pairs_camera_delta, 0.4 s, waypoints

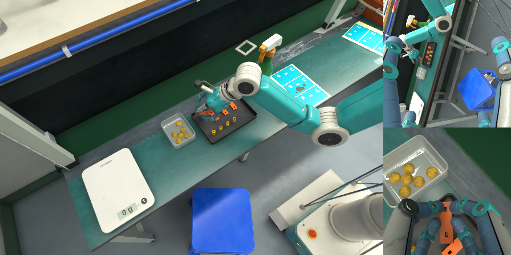R 31 -58 740, -55 34 76, 66 -37 65, 17, tips 0 -14 121, 13 0 122, 0 16 123, -20 0 123. L 398 324 240, -7 -55 83, 98 10 15, 126, tips 0 73 123, 73 0 123, 0 -73 123, -73 0 123. Camera 683, -6 -48 -88

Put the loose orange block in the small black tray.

R: position x=+5 y=+15 z=+23 rotation rx=-0.1 ry=+0.3 rz=-0.2 grip=-3 thumb thumb_x=+0 thumb_y=+0 thumb_z=+0 index index_x=+1 index_y=+0 index_z=+0 middle middle_x=+0 middle_y=-3 middle_z=-1 ring ring_x=+4 ring_y=+0 ring_z=-2 | L: position x=+0 y=+0 z=+0
